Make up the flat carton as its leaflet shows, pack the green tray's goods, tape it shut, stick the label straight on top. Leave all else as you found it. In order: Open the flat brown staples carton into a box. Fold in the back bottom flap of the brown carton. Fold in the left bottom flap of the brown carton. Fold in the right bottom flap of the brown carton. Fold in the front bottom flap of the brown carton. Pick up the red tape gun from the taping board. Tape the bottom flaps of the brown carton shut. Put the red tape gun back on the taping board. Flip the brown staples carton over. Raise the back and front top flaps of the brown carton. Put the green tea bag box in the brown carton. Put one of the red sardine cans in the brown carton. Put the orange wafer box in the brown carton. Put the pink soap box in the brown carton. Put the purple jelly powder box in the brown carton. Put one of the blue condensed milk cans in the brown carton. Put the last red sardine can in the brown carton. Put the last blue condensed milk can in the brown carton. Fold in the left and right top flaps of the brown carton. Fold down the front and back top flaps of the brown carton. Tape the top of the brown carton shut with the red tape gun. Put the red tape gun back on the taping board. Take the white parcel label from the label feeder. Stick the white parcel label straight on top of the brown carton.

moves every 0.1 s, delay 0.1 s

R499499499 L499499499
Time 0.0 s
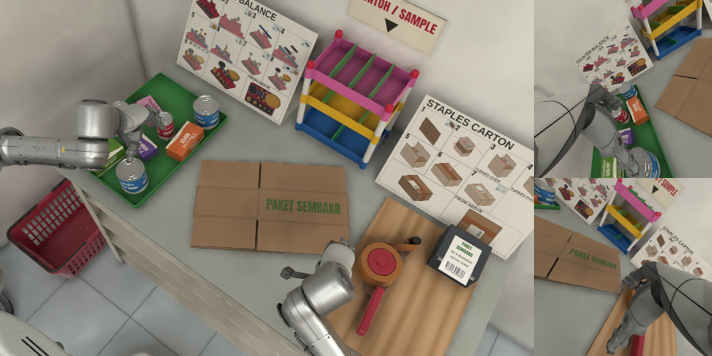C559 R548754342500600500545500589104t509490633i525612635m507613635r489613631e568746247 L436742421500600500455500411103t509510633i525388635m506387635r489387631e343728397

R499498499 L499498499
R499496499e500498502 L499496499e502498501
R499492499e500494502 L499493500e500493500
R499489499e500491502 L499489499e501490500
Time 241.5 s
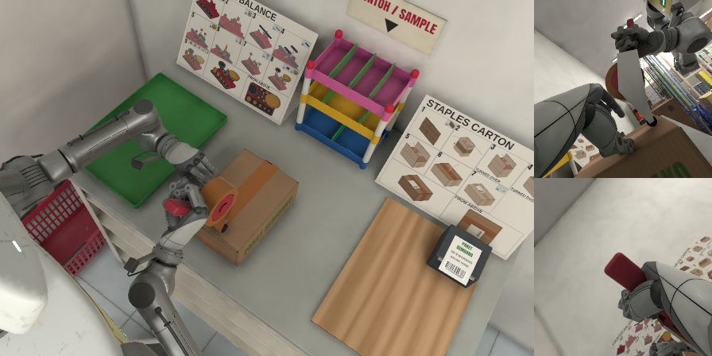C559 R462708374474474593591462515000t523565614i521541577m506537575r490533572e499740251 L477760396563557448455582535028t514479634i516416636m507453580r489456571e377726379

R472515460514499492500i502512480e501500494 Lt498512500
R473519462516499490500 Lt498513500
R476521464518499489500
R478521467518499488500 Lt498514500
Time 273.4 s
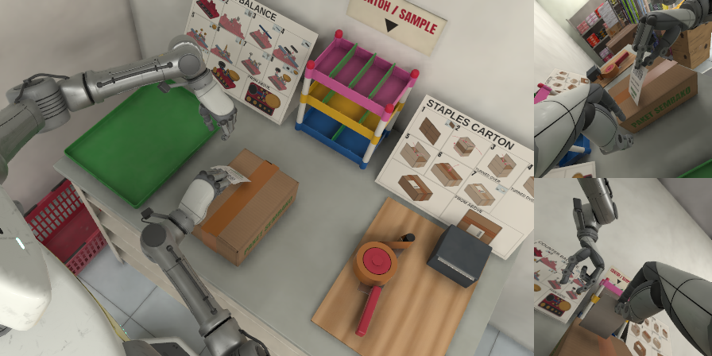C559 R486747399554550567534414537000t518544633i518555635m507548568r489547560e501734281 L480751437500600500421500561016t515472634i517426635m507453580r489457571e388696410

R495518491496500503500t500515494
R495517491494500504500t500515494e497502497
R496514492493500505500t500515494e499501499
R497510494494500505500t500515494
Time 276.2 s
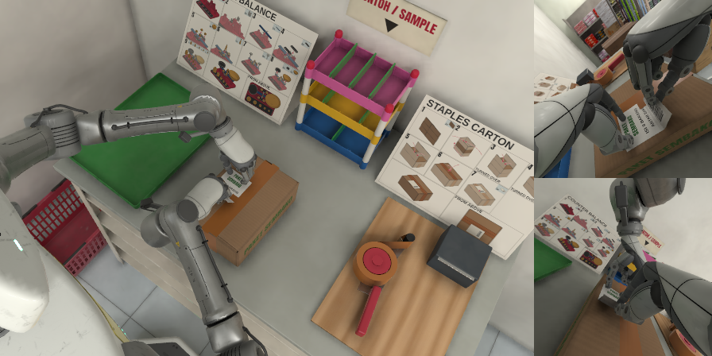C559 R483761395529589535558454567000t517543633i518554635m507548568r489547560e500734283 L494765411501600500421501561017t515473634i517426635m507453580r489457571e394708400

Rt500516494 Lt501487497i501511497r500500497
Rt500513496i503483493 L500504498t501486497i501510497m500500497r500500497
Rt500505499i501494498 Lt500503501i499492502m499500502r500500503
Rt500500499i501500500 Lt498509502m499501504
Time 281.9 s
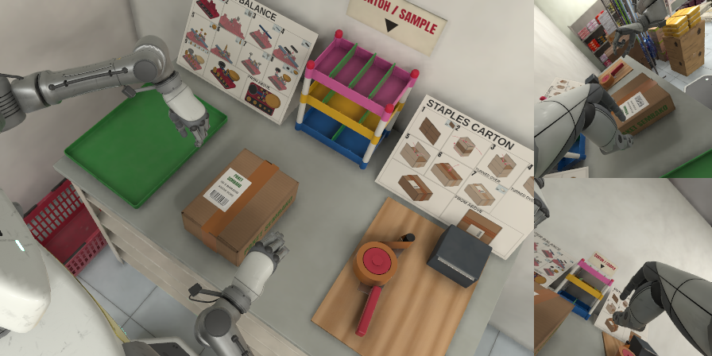C559 R517741353550558565535418546013t515530634i516572635m507546580r489544571e533724234 L464740424501600499421501561016t515472634i516427635m507453580r489457571e366694407

hold
hold
hold
hold
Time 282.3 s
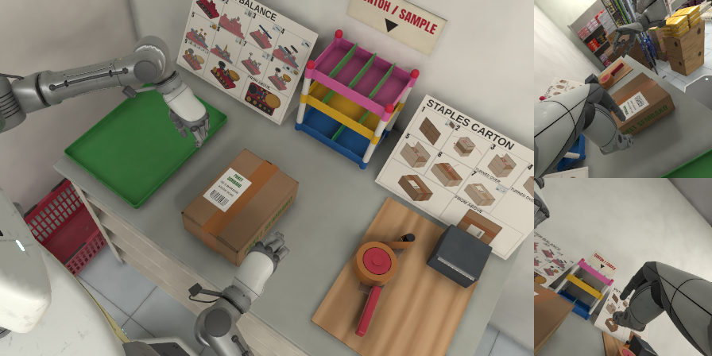C559 R517741353550558565535418546013t515530634i516572635m507546580r489544571e533724234 L464740424501600499421501561016t515472634i516427635m507453580r489457571e366694407

hold
hold
hold
hold
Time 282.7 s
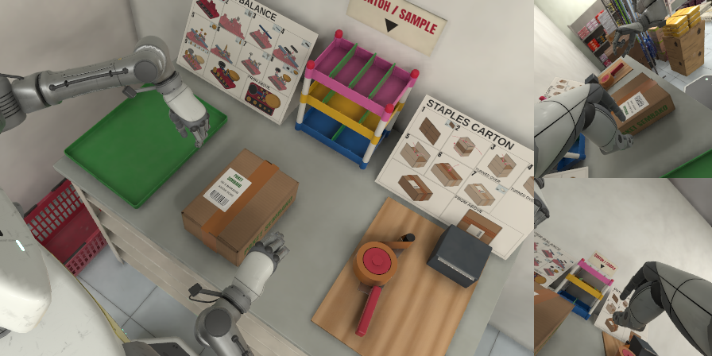C559 R517741353550558565535418546013t515530634i516572635m507546580r489544571e533724234 L464740424501600499421501561016t515472634i516427635m507453580r489457571e366694407

done
